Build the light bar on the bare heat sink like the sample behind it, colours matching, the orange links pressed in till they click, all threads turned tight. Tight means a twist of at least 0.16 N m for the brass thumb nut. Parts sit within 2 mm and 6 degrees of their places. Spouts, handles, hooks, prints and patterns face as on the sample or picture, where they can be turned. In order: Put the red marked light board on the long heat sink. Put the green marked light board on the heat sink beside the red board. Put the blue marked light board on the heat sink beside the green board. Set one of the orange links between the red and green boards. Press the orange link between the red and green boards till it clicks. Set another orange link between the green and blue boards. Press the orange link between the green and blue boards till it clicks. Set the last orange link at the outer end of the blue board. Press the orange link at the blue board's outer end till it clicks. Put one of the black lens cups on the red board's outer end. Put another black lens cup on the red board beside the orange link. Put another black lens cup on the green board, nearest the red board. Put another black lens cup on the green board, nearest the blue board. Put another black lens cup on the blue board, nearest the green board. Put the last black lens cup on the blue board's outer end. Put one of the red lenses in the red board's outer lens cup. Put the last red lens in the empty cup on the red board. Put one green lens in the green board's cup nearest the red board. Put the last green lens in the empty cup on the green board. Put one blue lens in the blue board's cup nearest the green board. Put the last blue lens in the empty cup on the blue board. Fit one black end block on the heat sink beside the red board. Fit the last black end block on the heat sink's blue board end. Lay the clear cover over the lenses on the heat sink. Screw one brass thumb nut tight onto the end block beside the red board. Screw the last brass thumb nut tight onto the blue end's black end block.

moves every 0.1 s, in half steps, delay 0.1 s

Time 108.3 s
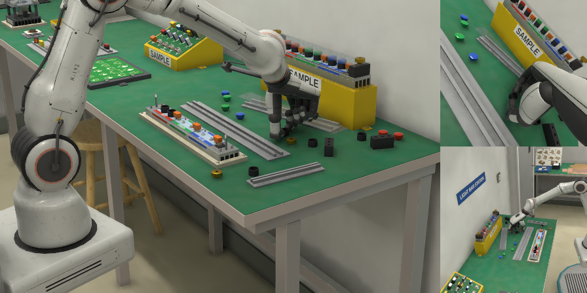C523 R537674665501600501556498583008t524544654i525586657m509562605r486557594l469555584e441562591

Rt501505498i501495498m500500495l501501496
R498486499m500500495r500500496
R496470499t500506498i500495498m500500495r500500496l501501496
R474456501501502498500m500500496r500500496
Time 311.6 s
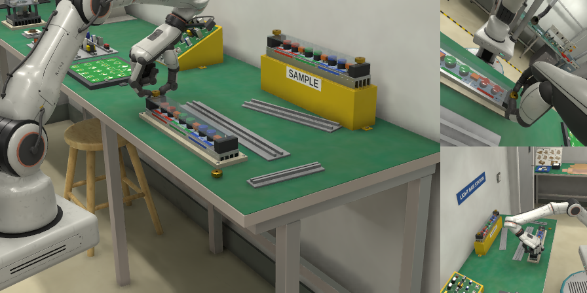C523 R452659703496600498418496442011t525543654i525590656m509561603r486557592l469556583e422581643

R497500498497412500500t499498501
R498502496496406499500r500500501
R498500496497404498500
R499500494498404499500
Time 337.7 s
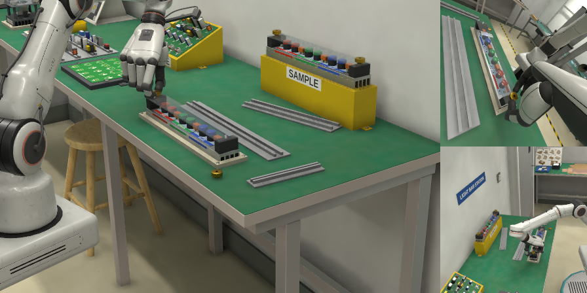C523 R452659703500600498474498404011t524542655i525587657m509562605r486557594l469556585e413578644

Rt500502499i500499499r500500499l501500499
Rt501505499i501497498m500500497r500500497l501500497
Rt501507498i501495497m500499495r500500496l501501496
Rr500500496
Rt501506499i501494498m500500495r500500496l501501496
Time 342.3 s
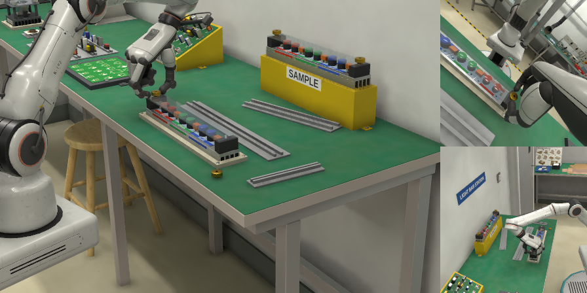C523 R452659703499600498426498433016t524540655i524593656m509562605r486557592l470556585e420580643

R514470465500484500500
R525478441500472500500t500499500
R530486427500466500500
R531492426498464499500
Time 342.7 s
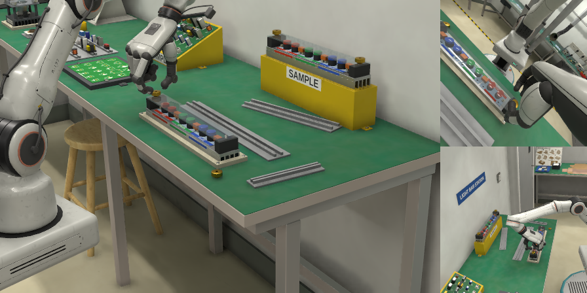C523 R455654696499600499435499424017t524539654i524594656m509562606r486557593l470556585e418576639

R532496424497462500500
R532500424497462500500
R531500423496462499500
R529498424497462498500
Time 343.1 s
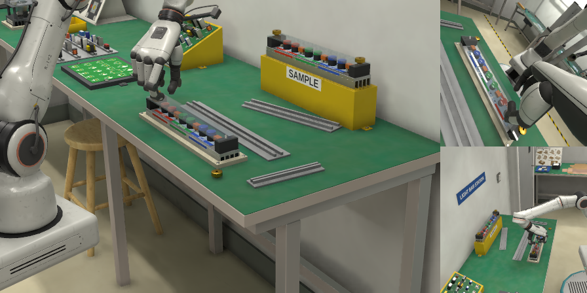C523 R462653681499600499458499409018t524539655i524594656m509562606r486557593l470556585e415568629

R531498426497462498500
R532500424497462500500
R529500424497464500500
R529498424497462498500
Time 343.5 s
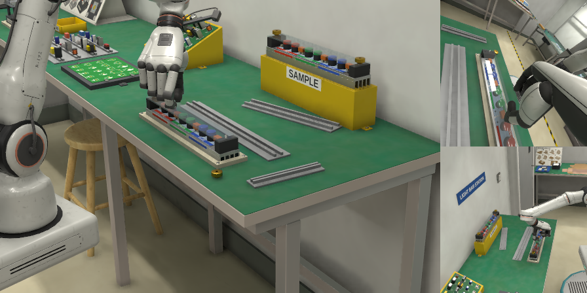C523 R468653665499600499486499401018t524539655i524594656m509562606r486557593l470556585e409562619

R531498426497462498500
R531498426498462499500
R529500424498464499500
R529498424497464498500
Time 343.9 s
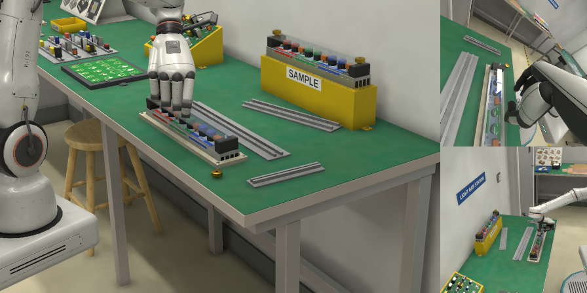C523 R475653648500600498515498401018t524539655i524594656m509562606r486557593l470556585e402557607

R531498423497462498500
R531498426498462499500
R531500426500462497500
R531500426498462496500
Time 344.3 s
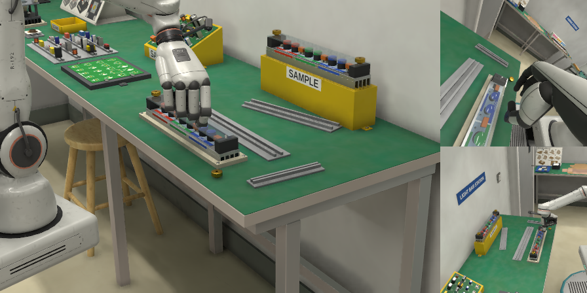C523 R482653632500600498541498409018t524539655i524594656m509562606r486557593l470556585e393555595

R529502424498462496500
R530506427497462498500
R530514427497464498500
R528522433498464496500
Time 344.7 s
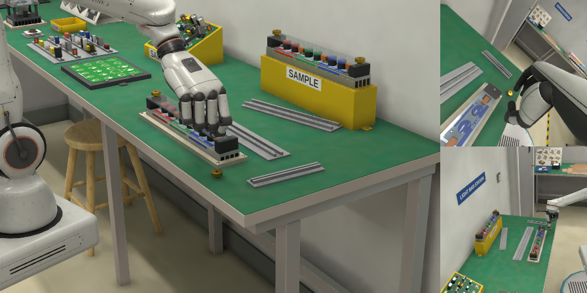C523 R489654616501600498566498425018t524539655i524594656m509562606r486557593l470556585e382555586

R521542448500464497500
R512556467500466497500
R505552484500476497500
R501540496501484496500
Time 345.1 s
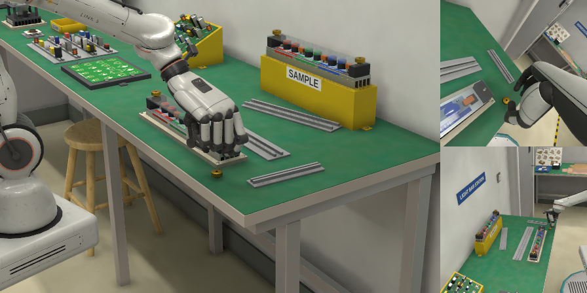C523 R493662605501600498584498445018t524539655i524594656m509562606r486557593l470556585e376555585

R500522500
hold
hold
hold
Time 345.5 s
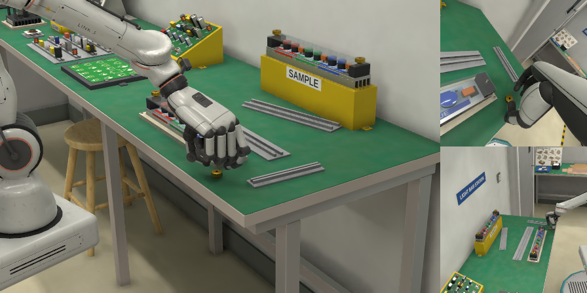C523 R494668604502600498587497451018t524539655i524594656m509562606r486557593l470556585e376555585

hold
hold
R502500501
R502502501
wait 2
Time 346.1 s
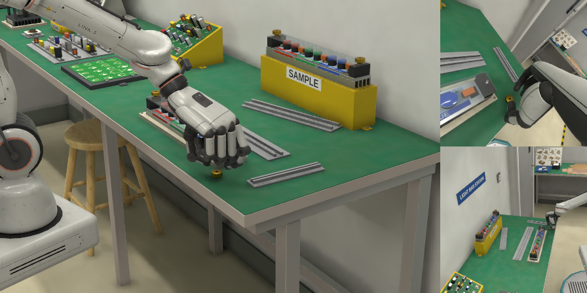C523 R494668605503600498587497451018t524539655i524594656m509562606r486557593l470556585e376555585

hold
R499504502
R499510502499500502500
R498518499
R498522499502498501500
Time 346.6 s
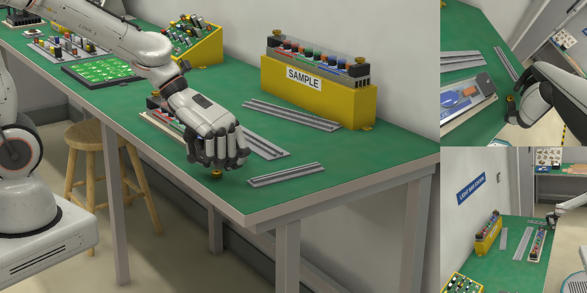C523 R494669605502600498587497451018t524539655i524594656m509562606r486557593l470556585e377555585

R498520499
R500510500500500500500t500503500i500497500
R500504500t500506500i500495500
R500502500
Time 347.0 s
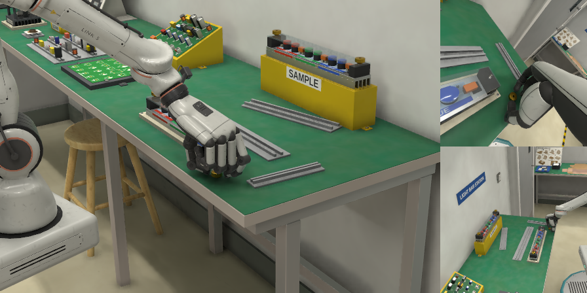C523 R493673605502600498588498452017t524539655i524594656m509562606r486557593l470556585e379555586

R500502500i501495500
R500502500i501495500
Ri501495500
Rt501498499i500499499
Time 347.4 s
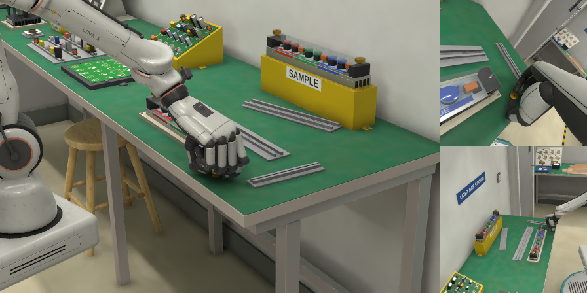C523 R493674605502600498588498452009t524545655i525588657m509562606r486557593l470556585e379555586

Rt501501498i500498498m500500497r500500498l500500497
Rt501503498i500498498m500499495r500500496
R500498500r500500496l501500496
R500484500t500504499i500496499m500500495r500500496l501501496
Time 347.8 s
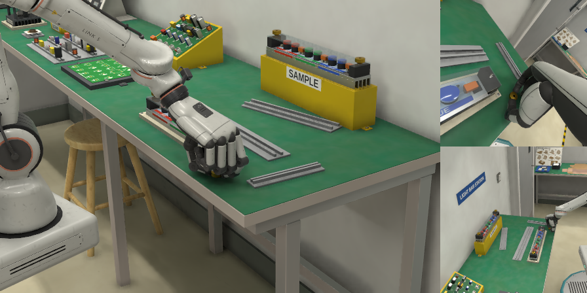C523 R493674605502600498588498452009t525544654i525587656m509562603r486557591l470556583e379555586

R500468500500498500500m500500495r500500496
R500460503500486500500r500501496l501501497
R500462503500474500500t500504499m500500496r500501496l500501497
R502470504500468500500i501496499m500500496r500501496l500501497
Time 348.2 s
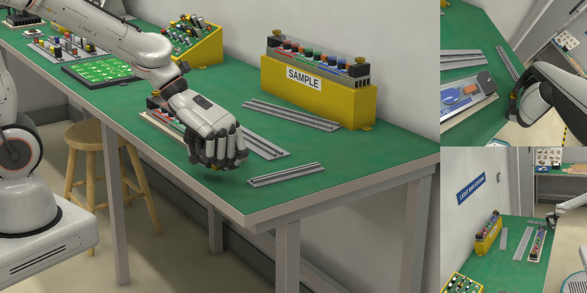C523 R493669605502600498590498456008t525545654i525586656m509561597r486558586l470557578e375555585

R502476507500464500500m500500496r499501496l500501497
R502482507501462498500t500504499m500501496r499501496l500501497
R503482510501462498500
R503484510501464498500m500502498r500502498l500501498
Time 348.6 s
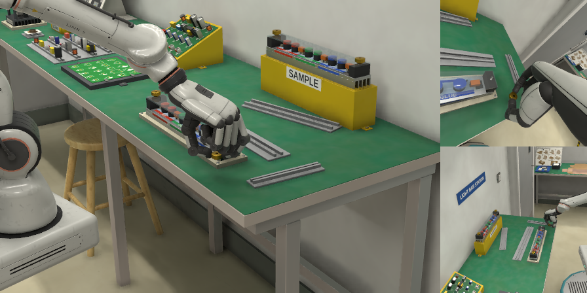C523 R494663607502600498598498481007t525545654i526586656m509562592r486559582l469559574e368557584

R504484511501464498500
R504486511502466501500
R505488514502466501500
R505488514503466500500
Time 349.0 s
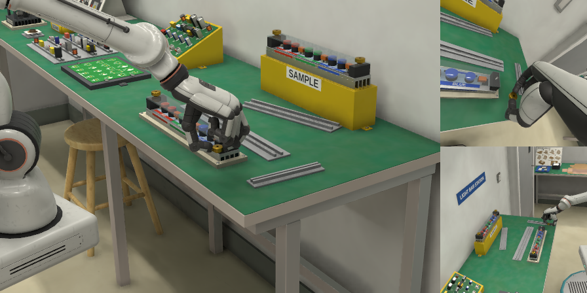C523 R495660609502600499600498508008t525545654i526586657m509563590r486560580l469560573e366557586

R505488514501466498500
R504490515500466500500
R504492518502464501500
R506492519504462501500
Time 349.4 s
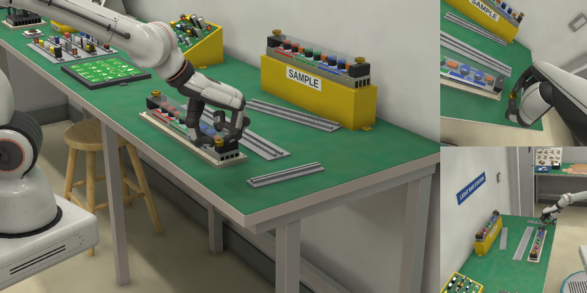C523 R496658612503600500594497533008t525545654i526586657m509564590r486560580l469560573e369556588

R506492519503460500500
R504492518502462501500
R504492518502462501500
R504494518502462501500
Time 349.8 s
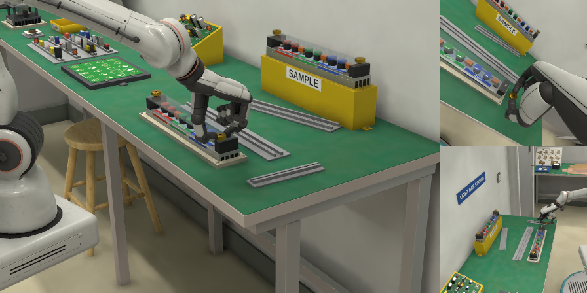C523 R497656616503600501581497559008t525545654i526586657m509564590r486560580l469560573e375555589

R506494519502462501500
R506494519502462501500
R506496519502462501500
R506498519502462501500
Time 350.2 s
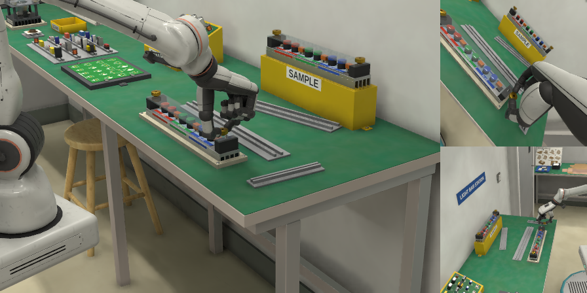C523 R498654621502600502561497579008t525545654i526586657m509564590r486560580l469560573e384554590

R506500519502462501500
R506504519502462501500
R506510519502464501500
R504510515502474501500
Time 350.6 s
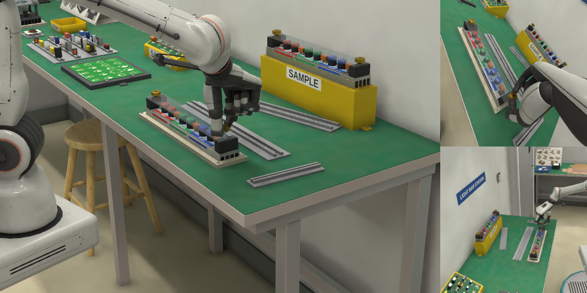C523 R500654625502600503535496594008t525545654i526586657m509564590r486560580l469560573e395555590

R502504507502488501500
hold
R498498499t500504499i501495498m500501499r499501499
hold
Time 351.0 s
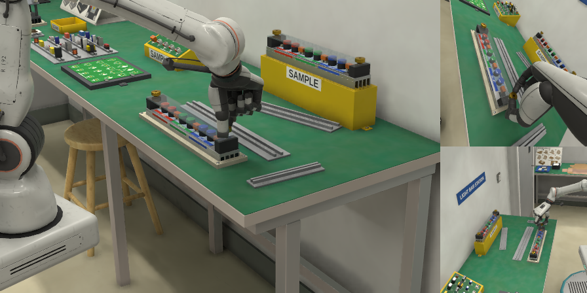C523 R500656627501600504523496597008t525545654i526586657m509564590r486560580l469560573e401555590

hold
R500504500500500497500
R502510501499500494500
R500512500
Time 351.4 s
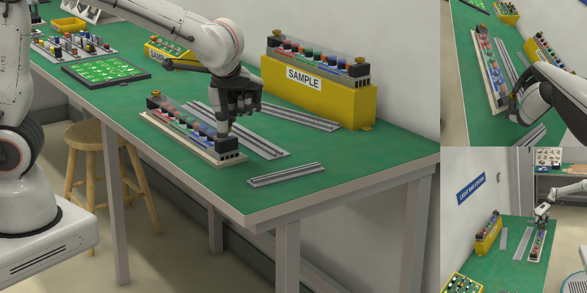C523 R500656627501600504524496597009t525545654i526585656m509564589r485561579l469560572e401555590

R498510499
R498506499501500498500
R498504499
hold
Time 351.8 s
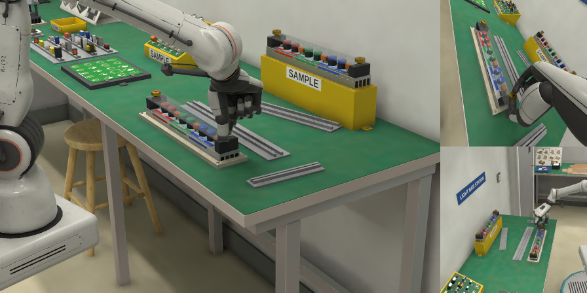C523 R501658627503600504524495597008t524546654i526585656m509564589r485561579l469560572e400555590

hold
R498504499500510500500t500506499i500494498
R500504497500520500500i501493497
R498504496498524499500t501506499
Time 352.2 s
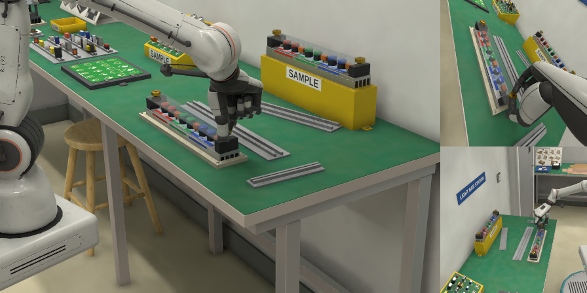C523 R501658627504600504527495596008t524546654i526585656m509564589r485561579l469560572e400555590

R498506496498526499500
R497506498498542499500
R495504496498558499500
R495504496498558499500
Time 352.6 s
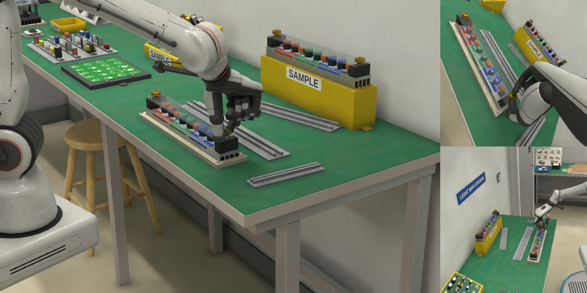C523 R501658627504600503548496588007t525546654i526585656m509564589r485561579l469560572e392554590

R495504496498552499500
R495504496498546499500
R497504498498540496500
R496504499498534496500
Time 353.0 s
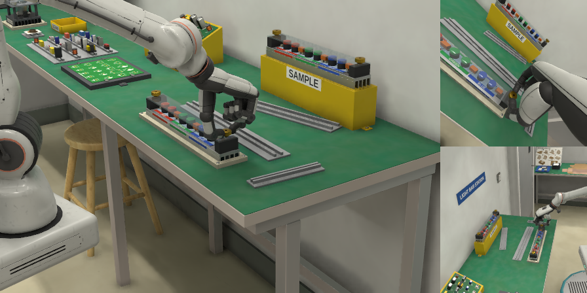C523 R500658626504600500578497562007t525546654i526586656m509564589r485561579l469560572e381555589

R496504499498530499500
R496504499498530499500
R496504499498530499500
R497504500498528499500
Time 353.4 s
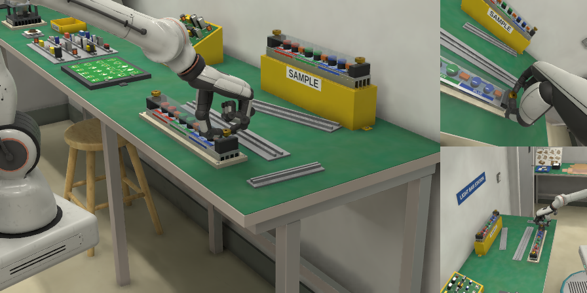C523 R500658626505600498591496541007t525546654i526585656m509564589r485561579l469560572e376555587

R497504500498528499500
R496504502498528499500
R497504500498530499500
R496504499500536500500
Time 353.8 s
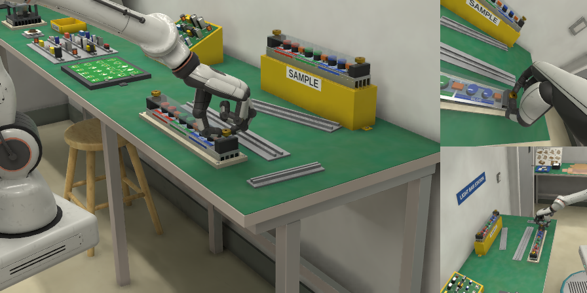C523 R500658625505600496598496520007t524546654i526585656m509564589r485561579l469560572e375555585

R496504499497540500500
R497504500497544500500
R496504502497552500500
R496504502497562498500
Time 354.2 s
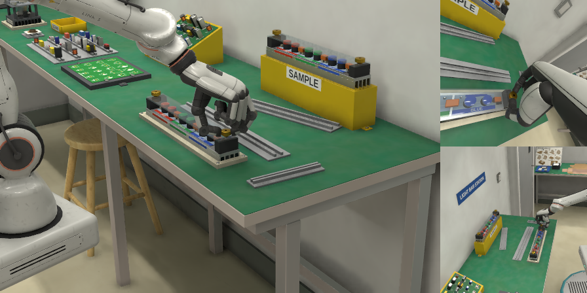C523 R499658625504600494599495491007t524546654i526586656m509564589r485561579l469560572e378555585

R496504502497566498500
R496504502497566500500
R496504505497568500500
R496504505497566500500
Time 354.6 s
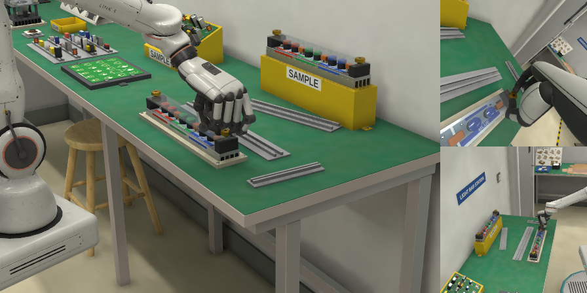C523 R499658625502600492584494446007t524546654i526586656m509564589r485561579l469560572e388554590

R496504505496566502500
R498504503498568503500
R498506503499566502500
R499506504497566500500
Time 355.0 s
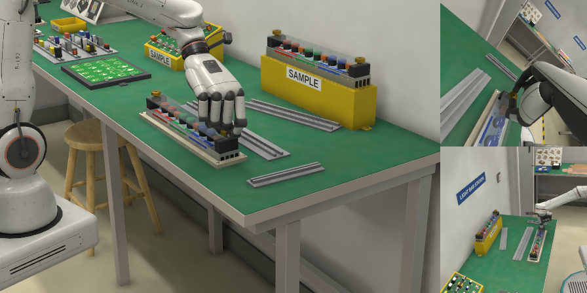C523 R498658626498600491548493412007t524547654i526586656m509564589r485561579l469560572e402556601

R499504504497566500500
R499506504499568502500
R499506504499568502500
R499506504499568502500
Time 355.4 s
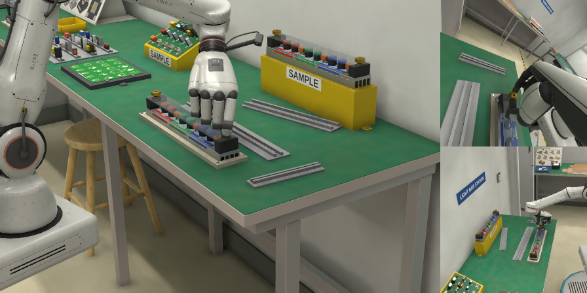C523 R498658627495600492500492400007t524547654i526586656m509564589r485561579l469560572e416561609

R499504504499566502500
R500504503500566503500
R500506503500568503500
R500506503499566502500
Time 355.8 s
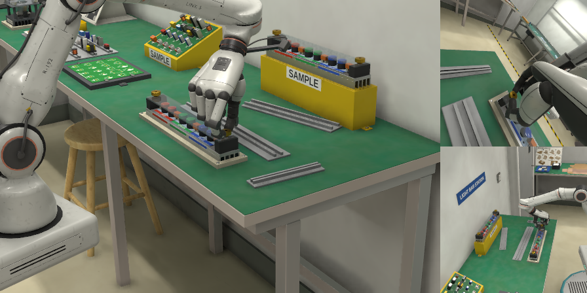C523 R498658627492600495452492413007t525547654i526586656m509564589r485561579l469560572e428568613

R503504502499566502500
R502504501500568500500
R502506501500566500500
R502504501500568500500
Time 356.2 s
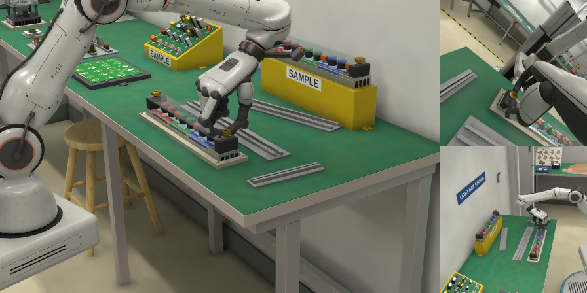C523 R498658628491600498416492447007t525547654i526586656m509564589r485561579l469560572e437573611

R503504500502566501500
R503504500502566501500
R503504500501568498500
R503504500501566498500
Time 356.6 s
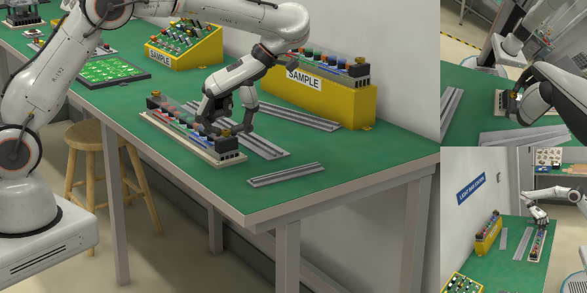C523 R499658629491600502401492493007t525547654i526586656m509564589r485561579l469560572e441574606

R501504498503556500500
R501504498503544500500t500503500i500494498
R501504498501526498500t500501500i500498500
Rt500499500i500501500
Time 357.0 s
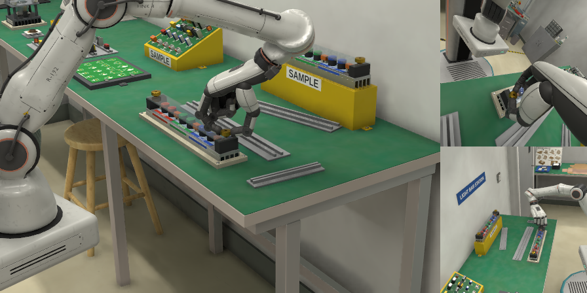C523 R499658629493600505407492535007t525547654i526586656m509564589r485561579l469560572e439571600

Rt500499500
Rt500498500i500502500
Rt500497500i500502500
Rt500496500i500503500
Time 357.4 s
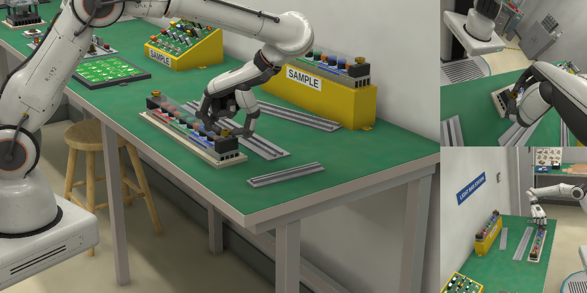C523 R500659629494600505408493539010t525545654i525588656m509564589r485561579l469560572e438571599

Rt500498500
Ri500502500m500500501r500500501l500500501
Ri499501500m500499507r500499502l500500504
Rt500499501m500499508r500497509l501497507
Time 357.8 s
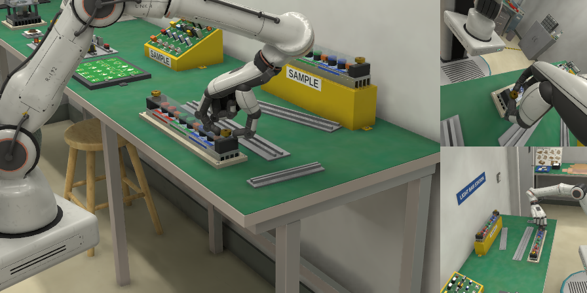C523 R500659629494600505408492539014t525542654i525591656m509564589r485561579l469560573e438571599

Rm500500508r500498506l502495506
Rm500499508r501496506l501497506
Rm500499507r500498504l501499504
Rm499500503r500500503
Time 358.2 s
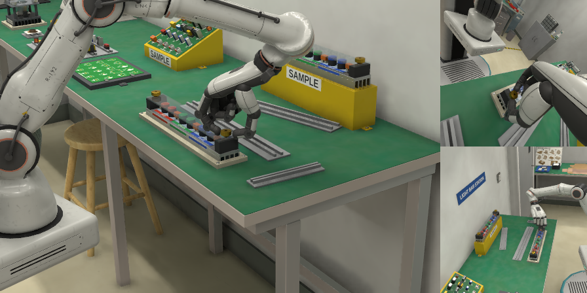C523 R500659629494600505408493539014t525542654i525591656m509563599r486557587l469555580e438571599

Rm499499502r500500502l501500502
Rm500499501r500501502
Rt499499501r500501502
R496498499
hold
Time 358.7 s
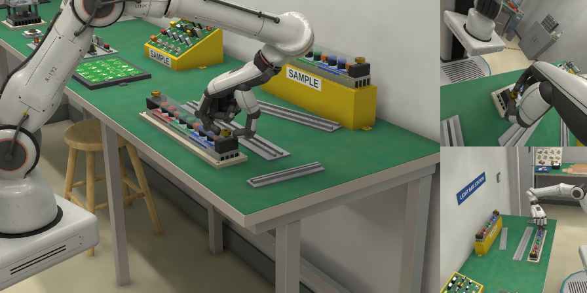C523 R500659629494600505408493539013t525542654i525591656m509562604r486557592l470555584e438571599

hold
hold
R498500499500488500500
R498498496501478498500
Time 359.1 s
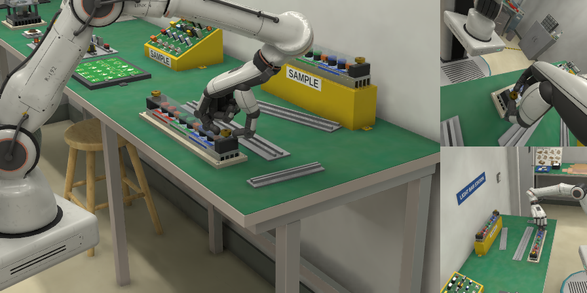C523 R499659629494600505408493538014t524541655i525591656m509562604r486557592l470555584e438570599

R498498496501474498500
R496498495501470498500t501500500
R497498498500446500500m500500501r500500501
R496498499497422500500i500501500l500500501
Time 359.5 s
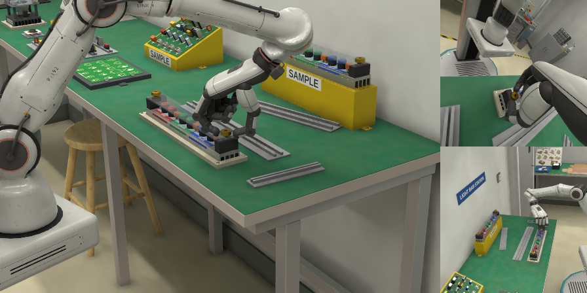C523 R499658628494600505401494515014t524541655i525591656m509562604r486557592l470555584e438571601

R496500502497410500500
R496500502497406500500r500500501
R496500499497406500500m500500501
R496498499497404500500
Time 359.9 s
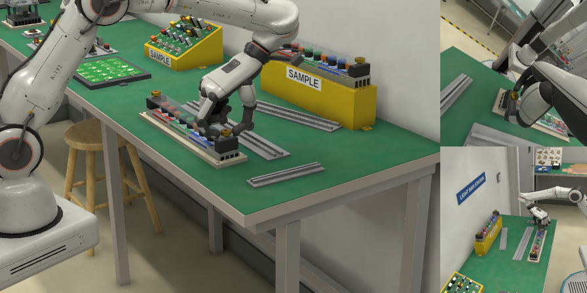C523 R499659628492600501413494450015t525541655i525592656m509561605r486557593l470555585e437572609

R496498499496404499500
R497498498496404499500
R497496498497404500500
R498496499498404499500
